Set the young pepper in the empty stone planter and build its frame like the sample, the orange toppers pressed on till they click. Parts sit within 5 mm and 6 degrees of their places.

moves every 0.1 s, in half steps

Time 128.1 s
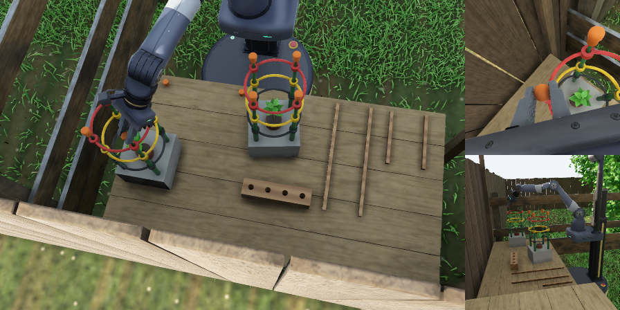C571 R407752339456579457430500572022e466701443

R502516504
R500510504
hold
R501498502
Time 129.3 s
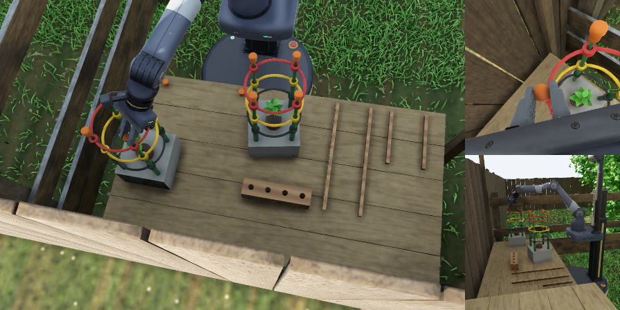C571 R407754339456579457430500572022e466701443

R499508503
R499516503
R500520504
R501526502
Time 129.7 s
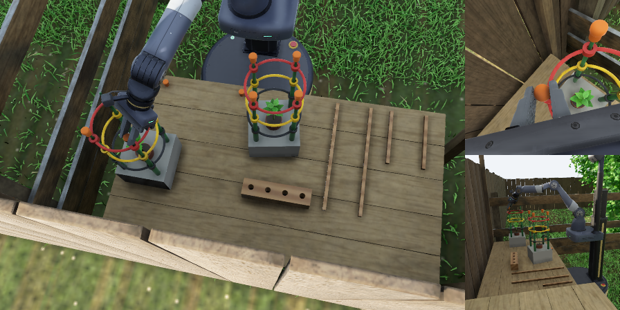C571 R407755339455578456430501572022e466701443

hold
hold
R499516503
R499504503
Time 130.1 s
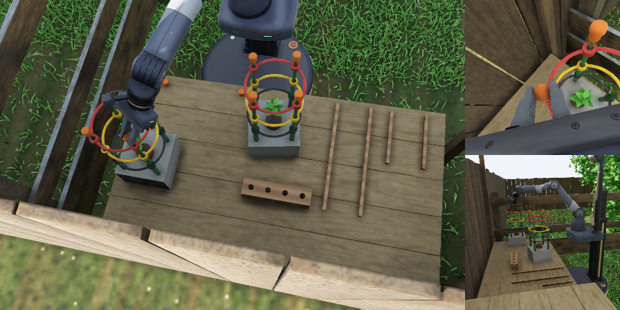C571 R408755339456578456430501572022e466701443

R499498503
R499492503
R499490503
hold
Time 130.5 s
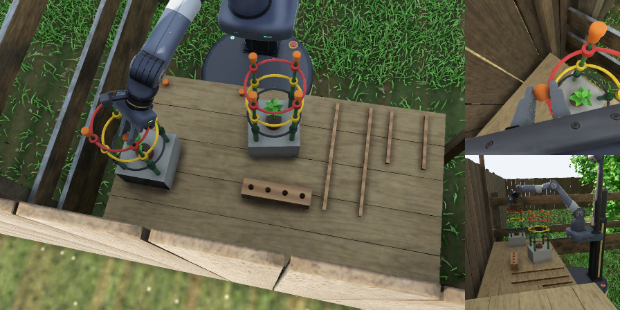C571 R407754339456579457430500572022e466701443

hold
hold
R501502502
R501506502
hold
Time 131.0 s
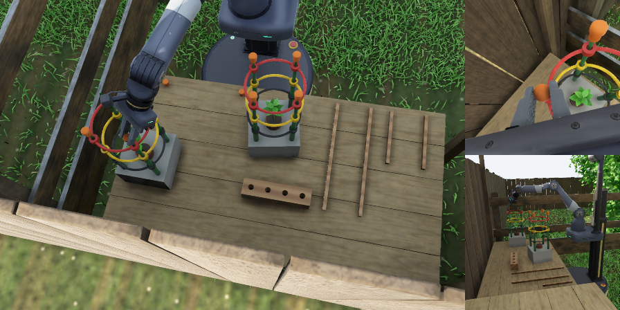C571 R407755339456579457430500572022e466701443

hold
R501498502
hold
R501500502
R499508503
R499516503
R499524503
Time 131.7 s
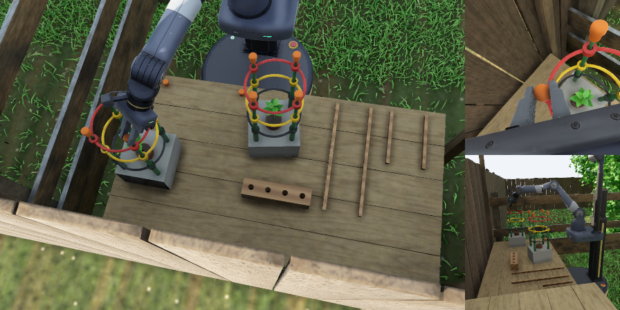C571 R407755339456578456430501572022e466701443

R498532501
hold
R499530503
R501516502
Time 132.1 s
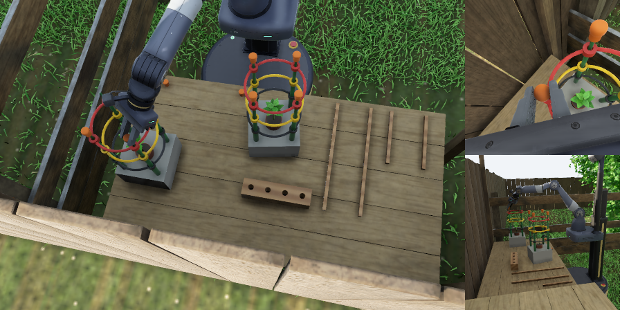C571 R407755339455577455430501572022e466701443

R501504502
R498496501
R498490501
R499488503
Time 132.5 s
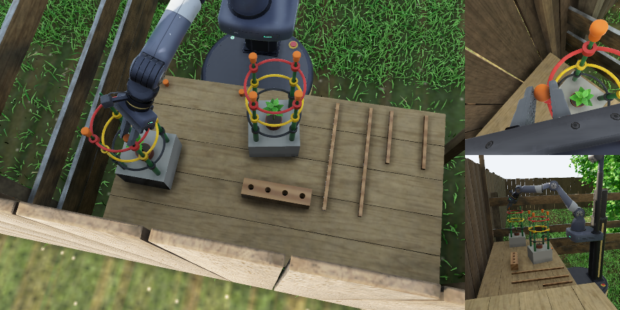C571 R407755339456579457430500572022e466701442

hold
hold
hold
R501502502
R501508502
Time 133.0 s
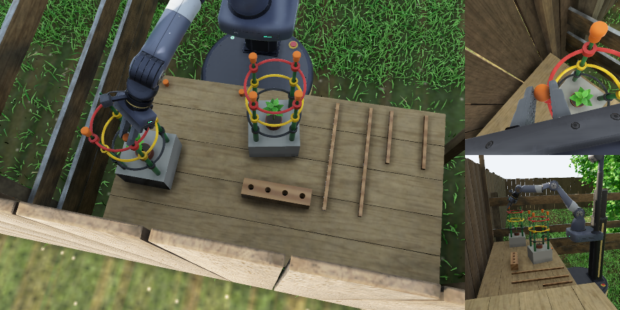C571 R407754339456579457430500572022e466701443

hold
hold
hold
R502500504500498500522
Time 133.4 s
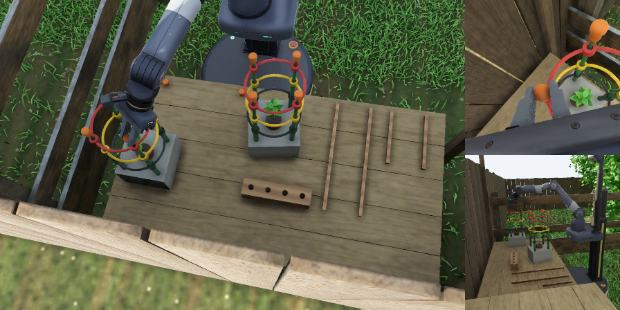C571 R407755339456579457430500572022e466701443

hold
R499498503500500500500
hold
hold
hold
